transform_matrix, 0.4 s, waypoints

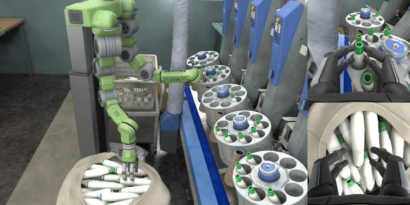R 249 -452 635, 9 -17 -98, -1 -98 17, 57, tips 18 -36 146, 18 37 147, -18 37 147, -18 -37 147. L 541 345 858, 12 93 -34, 94 1 33, 12, tips 18 14 145, 18 -14 145, -18 -18 146, -18 19 146. Base. Camera 464 -1323 1566, -12 86 -50, 99 15 3
right matrix: 0.996 -0.012 0.085 0.249 0.003 -0.985 -0.173 -0.452 0.086 0.172 -0.981 0.635; gripper: 0.057; thumb: 0.018 -0.036 0.146; index: 0.018 0.037 0.147; middle: -0.018 0.037 0.147; ring: -0.018 -0.037 0.147
left matrix: -0.314 0.942 0.115 0.541 0.360 0.006 0.933 0.345 0.879 0.335 -0.341 0.858; gripper: 0.012; thumb: 0.018 0.014 0.145; index: 0.018 -0.014 0.145; middle: -0.018 -0.018 0.146; ring: -0.018 0.019 0.146
base: 0.000 0.000 0.000

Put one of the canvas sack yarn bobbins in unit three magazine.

right matrix: 0.996 -0.008 0.084 0.252 0.006 -0.986 -0.168 -0.460 0.084 0.168 -0.982 0.589; gripper: 0.043; thumb: 0.018 -0.029 0.146; index: 0.018 0.029 0.146; middle: -0.018 0.029 0.146; ring: -0.018 -0.028 0.146
left matrix: -0.315 0.942 0.116 0.541 0.360 0.006 0.933 0.345 0.878 0.336 -0.341 0.859; gripper: 0.015; thumb: 0.018 0.017 0.145; index: 0.018 -0.015 0.145; middle: -0.018 -0.019 0.146; ring: -0.018 0.021 0.146
base: 0.000 0.000 -0.001
